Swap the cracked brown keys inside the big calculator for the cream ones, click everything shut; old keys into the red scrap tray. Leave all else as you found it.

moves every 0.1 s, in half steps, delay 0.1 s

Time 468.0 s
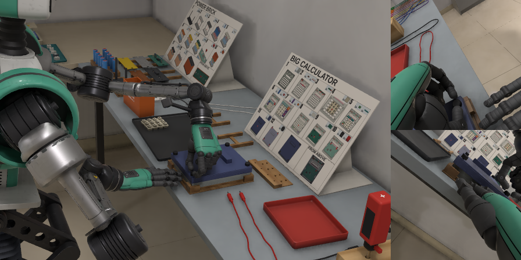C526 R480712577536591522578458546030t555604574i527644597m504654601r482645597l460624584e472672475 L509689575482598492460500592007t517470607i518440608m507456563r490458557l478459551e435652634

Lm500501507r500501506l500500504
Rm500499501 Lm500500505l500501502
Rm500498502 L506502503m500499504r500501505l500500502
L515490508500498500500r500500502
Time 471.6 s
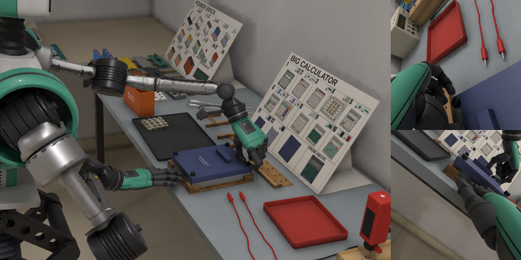C526 R480712577536591522578458546029t555604574i527644597m504653601r482645597l460623585e472672475 L548690592515598510444500583013t517472606i517433607m507456574r490460566l479461559e448640618

L506504503
L506504503
hold
Rm500501499
hold
Lt500497500i500502500
Rm500501500 Lt500495500i500505500
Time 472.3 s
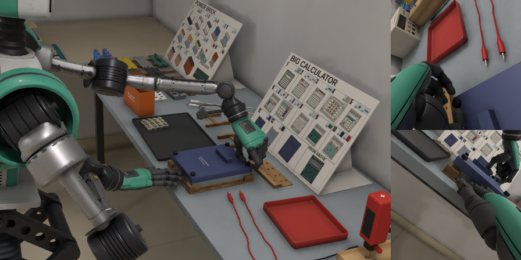C526 R480712577536591522578458546029t555604574i527644597m504653601r482645597l460623585e472672475 L548690592515598510444500583013t517473606i517433607m507456574r490460566l479461559e448640618

hold
Rm500501500 Li500505500
Lt500503500i500505500
Rm500501498 Lt500502499i500501499
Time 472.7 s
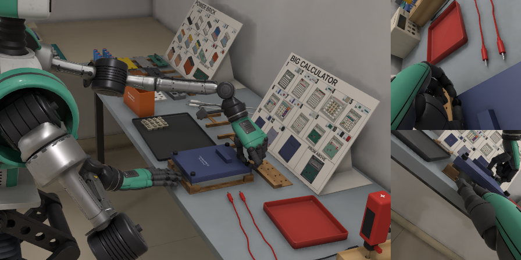C526 R480712577536591522578458546030t555604574i527644597m504654602r482645597l460623585e472672475 L548690592515598510444500583006t517469607i518438608m507456574r490460566l479461559e448640618

Rm500501499 Lt501498498i501503498m500500499r500500499l500500499
Lm500500497r500500497l500500498
Rm500501498 Lt501496499i501504499l500500497
Rm500501499 Lt500496499i500504499m500500497r500500497
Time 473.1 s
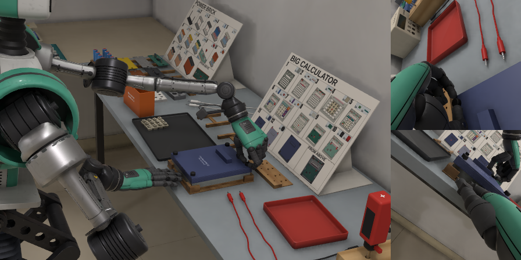C526 R480712577536591522578458546030t555604574i527644597m504654602r482645597l460623585e472672475 L548690592515598510444500583004t518468605i519441606m507456572r490460564l479461558e448640618

Rm500500501 Lt500495499i500504499m500500497r500500497l500499498
Rm500501498 Lt500494498i500505498m500500497l500499498
L506504503t500494498i501506498m500500497r499499497l500499498
Rm500502497 L506504503t500493497i501507497m500500497l500499498
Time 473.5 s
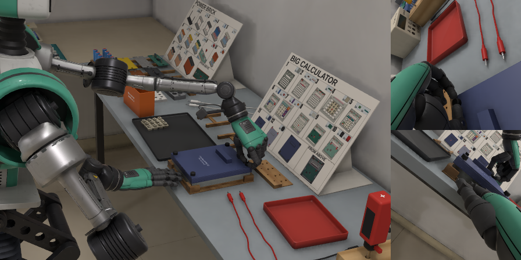C526 R480712577536591522578458546029t555604574i527644597m504653602r482645597l460623585e472672475 L548690592515598510444500583002t518466606i518442607m507456568r491460561l479460555e448640618

Rm500501499 L506502503t501492496i502508496r500499498
Rm500500499 L506500503t501491496i502509496m500499498r500499498l500500498
L506498503t501490495i502510495m500499498r500499498
Rm501500500
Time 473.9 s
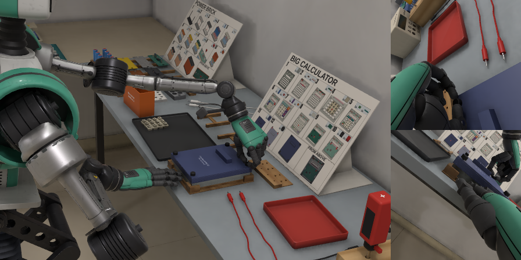C526 R480712577536591522578458546029t555604574i527644597m504653601r482645597l460623585e472672475 L548689592514598510444500583002t518466606i519443608m507456565r490458558l478459553e448640619

Rm500500501 Lt501488494i501511493m500500498r500499498l500499499
hold
Rm500500501
hold
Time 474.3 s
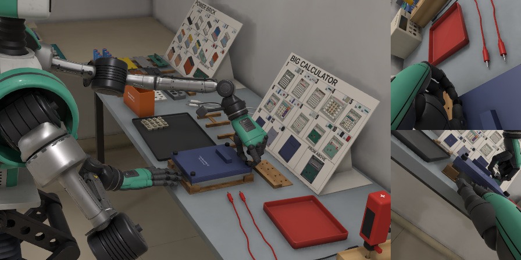C526 R480712577536591522578458546029t555604574i527644597m504653602r482645597l460623585e472672475 L548689592515598510444500583002t518466607i518443608m507455563r490457556l478458551e448640619

hold
Rm500501499 Lt500494497i501506497
Lt500499500i500501500
Lt500501500i500499500
Lt500502500i500498500
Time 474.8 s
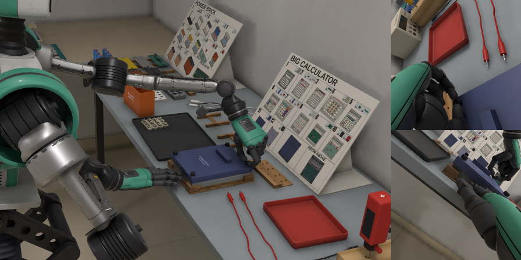C526 R480712577536591522578458546029t555604574i527644597m504653602r482645597l460623585e472672475 L548689592515598510444500583002t518467607i518443608m507455563r490457556l478458551e448640619

Rm500501499 Lt500503501i499497500
Lt500504500i499495500m500500501r500500501l500500501
Lt500506500i499493499m500501505r500501502l501502503
Lt500503499m500500506r500502506l501503504
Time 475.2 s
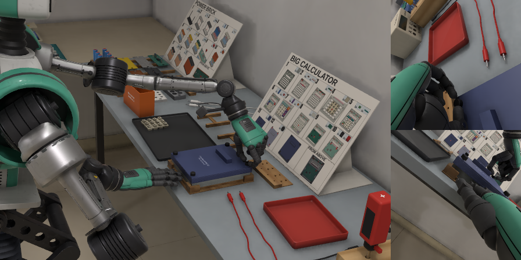C526 R480712577536591522578458546029t555604574i527644597m504653602r482645597l460623585e472672475 L548689592515598510444500583007t518470607i518439609m507455563r490457556l478458551e448640619

Lm500500506r500501504l500501504
Lm499500506l500500503
L505498507r500500502l500500503
L500484512m500500503
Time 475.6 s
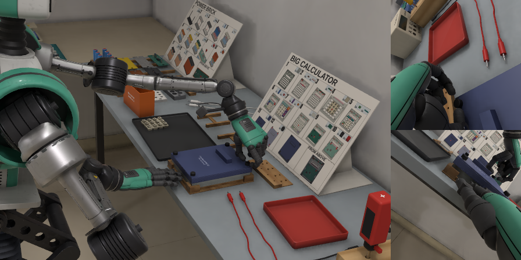C526 R480712577536591522578458546029t555604574i527644597m504653602r482645597l460623585e472672475 L548689592515598510444500583013t518473607i517434608m506456571r490459561l478460556e448640619

L490478530r500500502e484498545
L477482556m500500501r500500502l501500501e472502560
L469490579r500500502l501500501e463508568
L465496594
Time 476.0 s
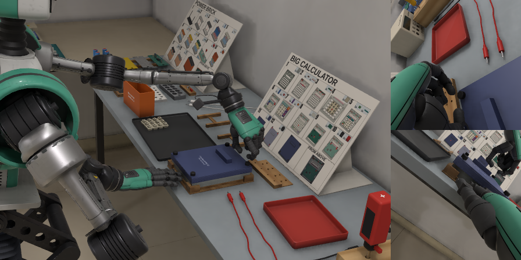C526 R480712577536591522578458546030t555604574i527644597m505653602r482645597l460623585e472672475 L544684598515598510444500583013t518473606i517434608m506456574r490459564l478461558e445640627

L465510594r500501501l500500501
L473516583r500501501
L486526559
L499534535
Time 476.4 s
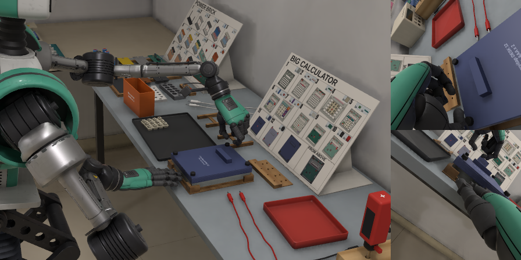C526 R480712577536591522578458546029t555604574i527644597m504653602r482645597l460623585e472672475 L536684616515598510444500583013t518473606i517434608m506456574r490460566l479461560e436643640

L506536517
L509530509
L509520505
hold
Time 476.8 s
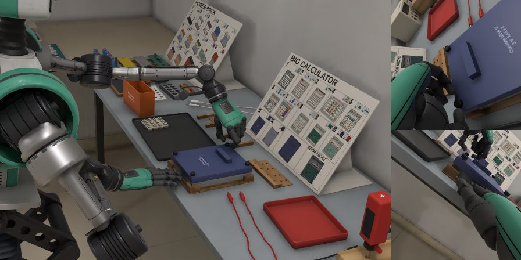C526 R480712577536591522578458546029t555604574i527644597m504653602r482645597l460623585e472672475 L535689621515598510444500583013t518473606i517434608m506456574r490460566l479461560e435645640

hold
hold
Lt500495500i501505500
hold
Li501505500
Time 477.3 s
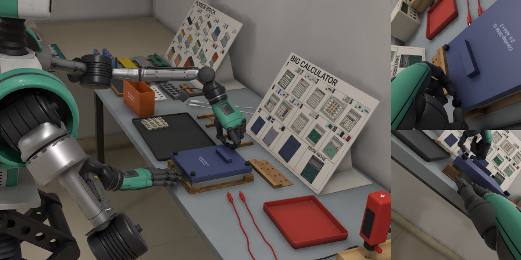C526 R480712577536591522578458546029t555604574i527644597m504653602r482645597l460623585e472672475 L535690621515598510444500583009t518470607i518436608m506456574r490460566l479461560e435645639

Lt500498500i500505500
Li500505500
Lt500503500i501505500
Lt500501500i500501500
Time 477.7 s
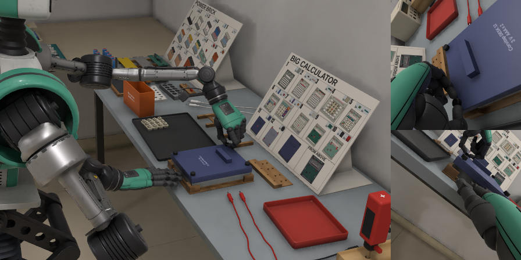C526 R480712577536591522578458546029t555604574i527644597m504653602r482645597l460623585e472672475 L535690621515598510444500583005t518469607i519442608m506456574r490460566l479461560e435645639

Lt500497498i500503498m500500499r500500499l500500499
Rm500500499 Lt501492497i501506496m500500497r500500497l500500497
Lt501490495i502509494l501500497
Lt501492496m500500497r500500497
Rm500501499 Lt501491496i502510495m500500497r500500497l501499498
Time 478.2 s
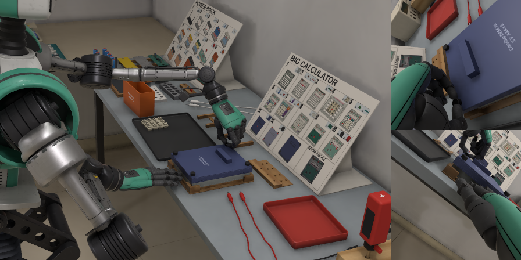C526 R480712577536591522578458546029t555604574i527644597m504653601r482645597l460623585e472672475 L535690621515598510444500583002t518467606i519442607m506456571r490460563l479461557e435645639

Rm500502498 L506504503m500500497l501500498
L506502503m500500497r500500497l500500498
L506500503m500500497r500500497l500500498
L506500503
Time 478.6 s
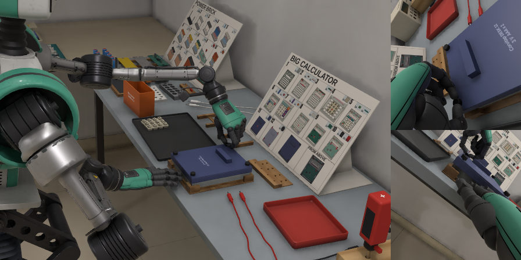C526 R480712577536591522578458546029t555604574i527644597m504653601r482645597l460623585e472672475 L535690621514598510444500583002t518466606i519443608m506456567r490460560l479460554e435645639

L506498503t500491495i501510494m500500497r500499498l500499498
Lt500489495i501512494m500500497l500499498
hold
Lm500499498r499499499l500499499
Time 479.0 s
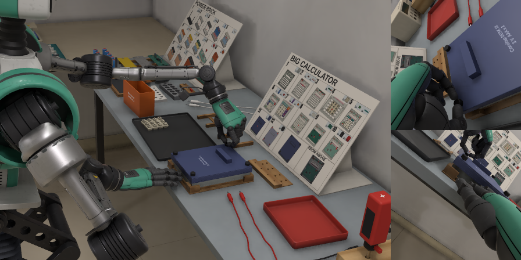C526 R480712577536591522578458546029t555604574i527644597m504653601r482645597l460623585e472672475 L535689621514598510444500583002t518467607i518443609m506456564r491459557l479459552e435645640

hold
hold
Lt501489493r500499499
L507502505
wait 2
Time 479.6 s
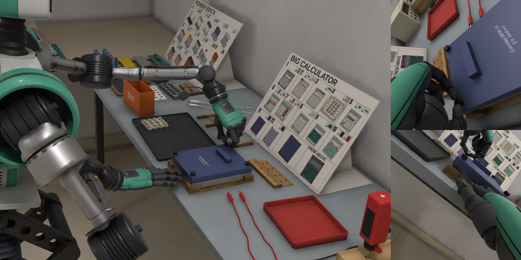C526 R480712577536591522578458546029t555604574i527644597m505653601r482645597l460623585e472672475 L535689621515598510444500583002t518467607i518444609m506455562r490458556l478458551e435645640

Lt500490495i502509494r500499499
Rm500502499 Lt500493497i502506496l500500499
Lt500495497i501505496
Rm500501500 L505508503
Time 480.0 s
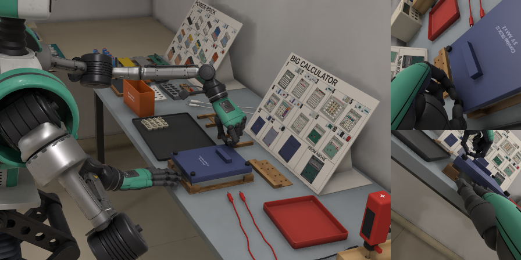C526 R480712577536591522578458546029t555604574i527644597m504653602r482645597l460623585e472672475 L535688621515598510444500583002t518467607i519443609m506455562r490457555l478458551e435644640

L505508503
Rm499500501 Ll500500501
Rm499498503
Rm499501499
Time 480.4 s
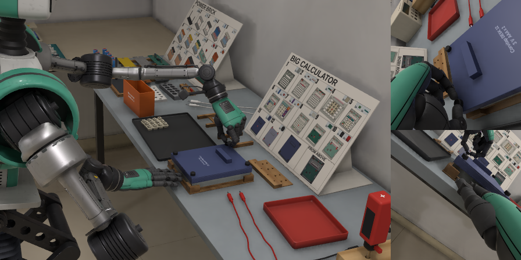C526 R480712577536591522578458546029t555604574i527644597m504653602r482645597l460623585e472672475 L535688621515598510444500583002t518467607i518443608m506455562r490457555l478458551e435644640

Rm500497504
Rm500501498 Lt500496498i501504498
Rm500498503 Lt500499499i500502499
Rm500499501 Lt500501500i500499500
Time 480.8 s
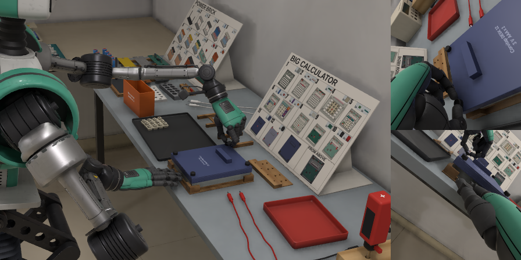C526 R480712577536591522578458546029t555604574i527644597m504653603r482645597l460623585e472672475 L535688621515598510444500583002t517467607i518443608m506455562r490457555l478458551e435644640

Rm500501498 Lt500502500
Rm500500499 Lt500503500i500498500
Rm500501498 Lt500503500i499496500m500500501
Rm500502498 Lt500506500i499492500m500501505r500501502l500500503
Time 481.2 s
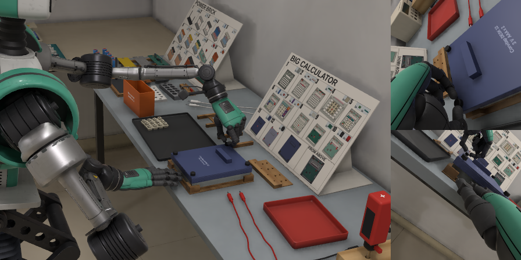C526 R480712577536591522578458546029t555604574i527644597m504653602r482645597l460623585e472672475 L535688621515598510444500583006t517469607i518441608m506455562r490457555l478458551e435644640

Rm500501499 Lt500503500m500502507r500502506l501502505
Lm500502507r500501504l501503504
Rm500501499 Lm500500506r500501506l501502504
Lm500499505r500501505l501501504
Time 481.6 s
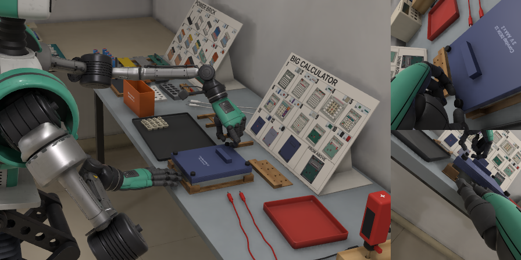C526 R480712577536591522578458546029t555604574i527644597m504653602r482645597l460623585e472672475 L535688621515598510444500583012t517473607i517434608m506458570r490459560l478461556e435644640

L504494501500496500500r500501505l500499503
L502480498498490502500r500500502l500500502
L501476490496478503500r500500501
L502482484494466503500
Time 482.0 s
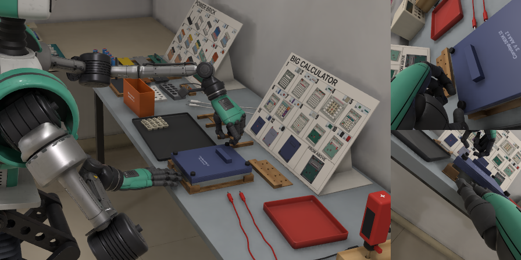C526 R480712577536591522578458546029t555604574i527644597m504653602r482645597l460623585e472672475 L534685620514599510439500579012t517473607i517434608m506456574r490460565l478461560e434644641

L501492482494452503500e479500521
L503496477492444503500e482500519
L503498475492442501500
L503500475490440503500
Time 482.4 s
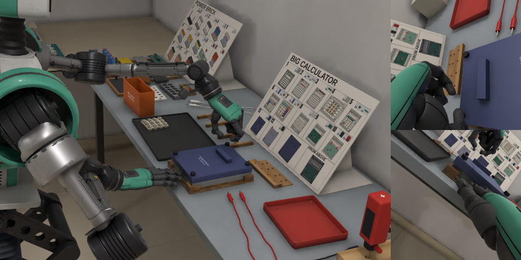C526 R480712577536591522578458546030t555604574i527644597m504653602r482645597l460623585e472672475 L533682615509599510415503553012t517473607i517434608m506456574r490460566l478461560e430644645

L503498477490440503500
L503500475492440503500
L503500475492440503500
L503500477490440503500
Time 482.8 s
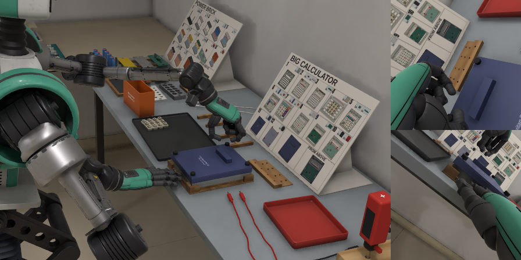C526 R480712577536591522578458546029t555604574i527644597m504653602r482645597l460623585e472672475 L532681609504600507401503511012t517473607i517434608m506456574r490460566l478461560e429646645

L503500477490442503500
L503500479492444503500
L504500483494454503500e524496472
L504502487497466505500
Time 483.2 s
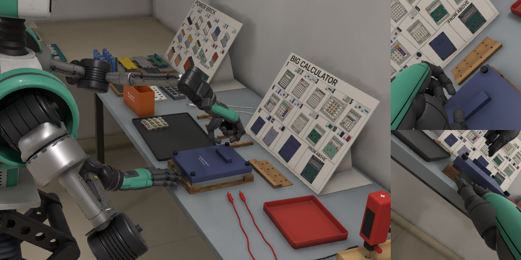C526 R480712577536591522578458546029t555604574i527644597m504653602r482645597l460623585e472672475 L531679603502600501405502470012t517473607i517434608m506456574r490460566l478461560e433648639

L505504495498482502500
L506506501
hold
L508506503498500502500
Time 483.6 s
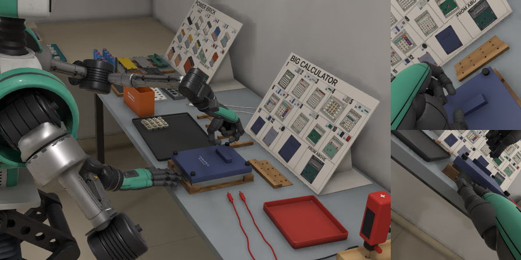C526 R480712577536591522578458546029t555604574i527644597m504653602r482645597l460623585e472672475 L530679602501600500409501459012t517473607i517434608m506456574r490460566l478461560e436647636

hold
hold
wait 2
L507504505
hold
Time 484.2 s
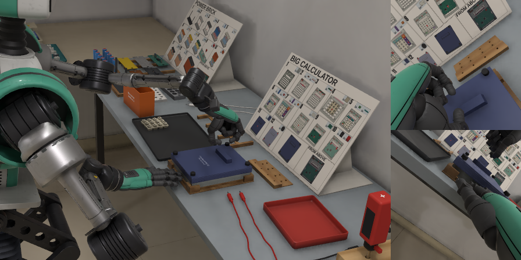C526 R480712577536591522578458546029t555604574i527644597m504653602r482645597l460623585e472672475 L531679602500600500409500459012t517473607i517434608m506456574r490460566l478461560e436647636

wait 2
Lt500500501i500499502m500500501
Lt501506508i499491510m499499510
Lt501520516i500478516m499488532
Lt501530516i505467513m499459547
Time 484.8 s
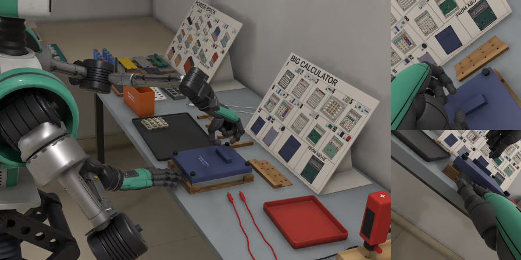C526 R480712577536591522578458546029t555604574i527644597m504653602r482645597l460623585e472672475 L531679602500600500409500459019t518476612i517427616m506457581r490460566l478461560e436647636

Lt499529508m500446538
Lt497520500i503489500m501456516
Lt497510498i503495499m501473502
hold
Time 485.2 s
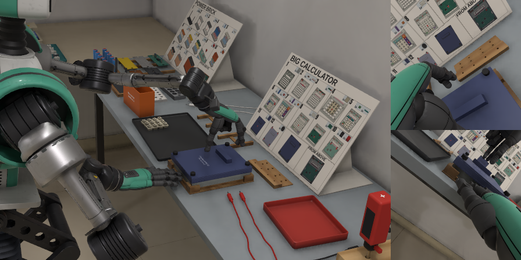C526 R480712577536591522578458546029t555604574i527644597m504653602r482645597l460623585e472672475 L531679602500600500409500459094t517509624i521398625m506403626r490460566l478461560e436647636

hold
hold
L508510503t500497501i500503501m500503500
L508514503t500492501i500508500m500509500
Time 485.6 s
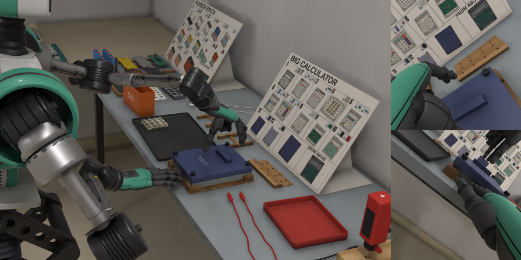C526 R480712577536591522578458546029t555604574i527644597m504653602r482645597l460623585e472672475 L531679602500600500409500459096t515512623i524396625m506394625r490460566l478461560e436647636

L506518503t500489501i500511500m500512500
L507520505t500488500i500509499m500512500
L507522505t499489500i500510500m500512500
L506522503t499488500i500512500m500512500
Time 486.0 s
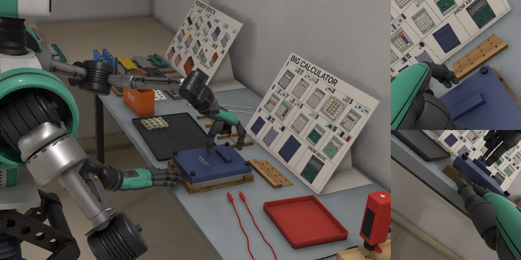C526 R480712577536591522578458546029t555604574i527644597m504653602r482645597l460623585e472672475 L531682602500600500409500459075t515499624i523409625m506408625r490460566l478461560e436648636

L506522503t500486500i500512500m500512500
L506520503t500488500i500511500m500512500
L506518503t500490500i500512500m500512500
L506514503t500491500i500510500m500511500
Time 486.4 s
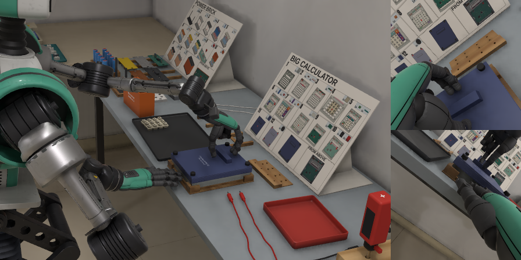C526 R480712577536591522578458546029t555604574i527644597m504653602r482645597l460623585e472672475 L531685602500600500409500459045t515483624i523424626m506423626r490460566l478461560e435649636

L506510503t500492500i500506500m500505500
Lt500497500i500503500m500504500
Lt500497500
Lt501496499i500503499m500504499l501500499
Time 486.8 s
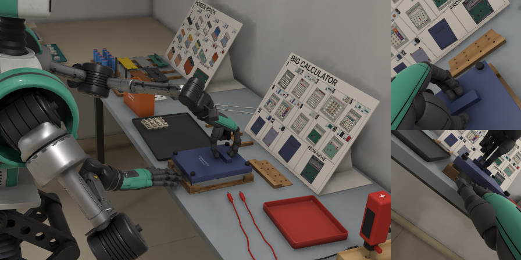C526 R480712577536591522578458546029t555604574i527644597m504653602r482645597l460623585e472672475 L531686602500600500409500459029t515476625i523432626m506432626r490460566l478461560e435650635

Lt500498500i500503500m500503500l501500500
Lt500496500i500505500m500505500
Lm500504500
Lt500496500i500505500m500505500
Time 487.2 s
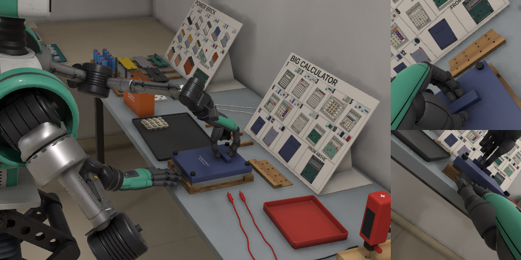C526 R480712577536591522578458546029t555604574i527644597m504653602r482645597l460623585e472672475 L531686602500600500409500459020t515472624i523437625m506437625r490460566l479461560e435650635

Lt500496500i500505500m500505500
Lt500496500i500501500m501500500
Lt500496500m500499499
Lt500495498i500504498m500504498
Lt501489496i499509497m499509497r500500498l500500498
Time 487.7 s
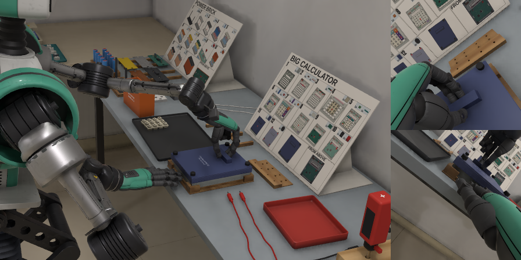C526 R480712577536591522578458546029t555604574i527644597m504653602r482645597l460623585e472672475 L531686602500600500409500459014t515468625i524439626m506438625r490460566l479461560e435650635

Lt502482493i498512496m499512495r500500497
L506506503l501500497
Lt502482494m500510496r500500497
Lr500500497l501499497
Lr500500497
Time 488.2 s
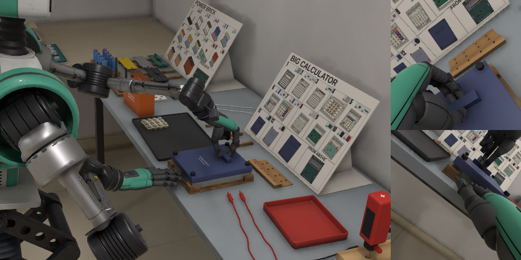C526 R480712577536591522578458546029t555604574i527644597m504653602r482645597l460623585e472672475 L531686602501600500409500459011t515467624i524441625m506440625r490460562l480461556e435650635

Lr500500497l500500498
Lr500500497l500500498
hold
hold
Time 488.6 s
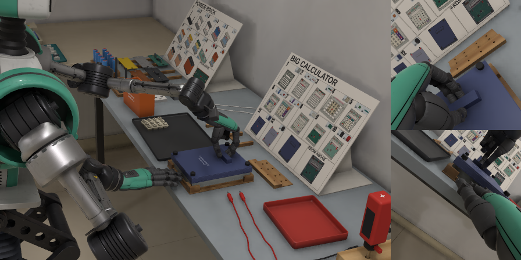C526 R480712577536591522578458546029t555604574i527644597m504653602r482645597l460623585e472672475 L531686602501600500409500459011t515467624i524441625m506441625r491460558l479460553e435650635

L509506505r499499499l500499498
L511504505
L511502505
L509498505t502481493r500499499l500499499
L509496505
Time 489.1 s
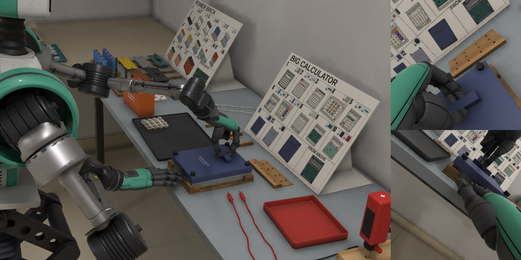C526 R480712577536591522578458546029t555604574i527644597m504653602r482645597l460623585e472672475 L531686602500600500409500459011t515468624i523441625m506441625r490459557l479459551e435650635

L509494505
L509492505r500498499
L509492505500500500500
Rm499501498 L509492505
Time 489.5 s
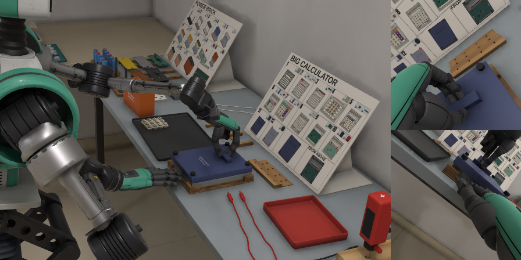C526 R480712577536591522578458546029t555604574i527644597m504653602r482645597l460623585e472672475 L531685602500600500409500459011t515468624i523442625m506441625r490458556l478459551e435650635

hold
hold
L509492505
Li499508497m499508496
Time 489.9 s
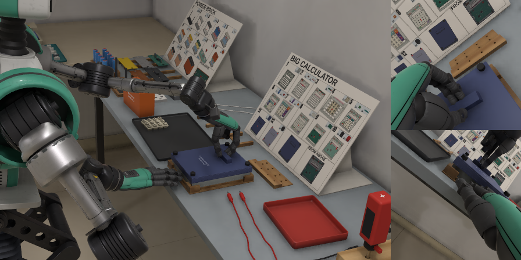C526 R480712577536591522578458546029t555604574i527644597m504653601r482645597l460623585e472672475 L531685602500600500409500459011t515468624i523442625m506442625r490457556l478459551e435650635

Rm500502498 L509492505
hold
hold
Lt502482494i499506499m500506498
Lt501493498i499504499m500503499
